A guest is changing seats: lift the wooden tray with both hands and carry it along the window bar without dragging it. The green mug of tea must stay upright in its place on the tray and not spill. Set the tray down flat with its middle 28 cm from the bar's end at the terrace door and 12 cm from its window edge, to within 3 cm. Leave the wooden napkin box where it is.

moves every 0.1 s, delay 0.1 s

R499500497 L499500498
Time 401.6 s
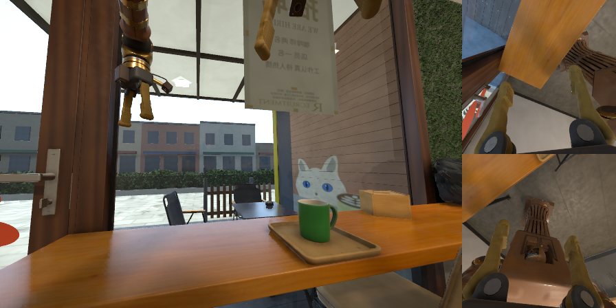C495 R525462294500600500584500445100e560425228 L439472351501600500584499445100e465418277

R499501498 L499501498
R499507498e499517513 L499507498e503515515
R499515498e499525513 L499515498e503523515
R499524498e500533513 L499523498e503531515
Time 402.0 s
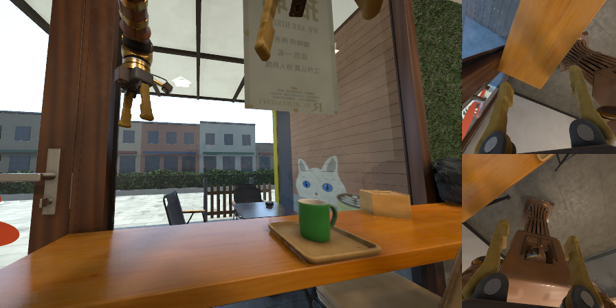C495 R525462294500600500584500445100e560425228 L439472350501600500584499445100e465418277

R499531498e502537513 L499530499e503535515
R499533498e502538512 L499532499e503536515
R500532498e501538512 L499532499e503536515
R500530499e500538512 L499530498e503536515
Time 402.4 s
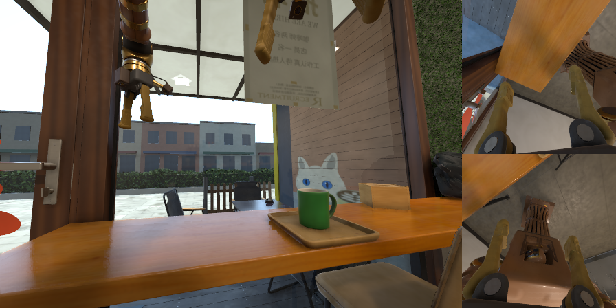C495 R525463294500600500584500445100e560425228 L439473351501600500584499445100e465418277

R499528498e500537512 L499528498e503536515
R499527498e500537512 L499527498e503536515
R499528498e500537512 L499527498e503536515
R499528498e500537512 L499527498e503536514
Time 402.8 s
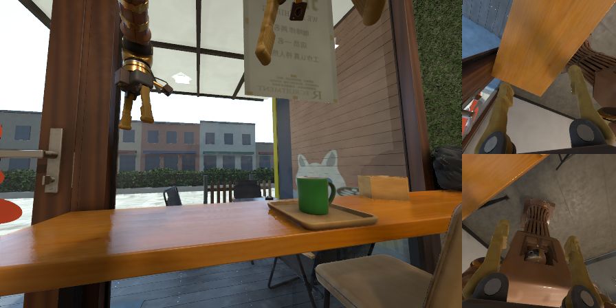C495 R525463294500600500584500445100e561426229 L439473351501600500584499445100e465418278

R499528498e500537512 L499527498e503536514
R499527498e499537512 L499527499e503536514
R499524498e498537512 L499524499e502536514
R499519498e496534512 L499519499e501533514
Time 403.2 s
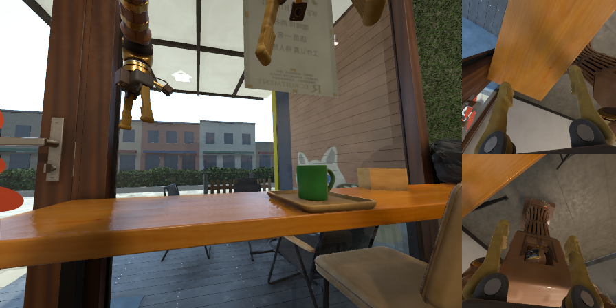C495 R525463295500600500584500445100e561426229 L439473351501600500584499445100e465418278

hold
hold
hold
hold
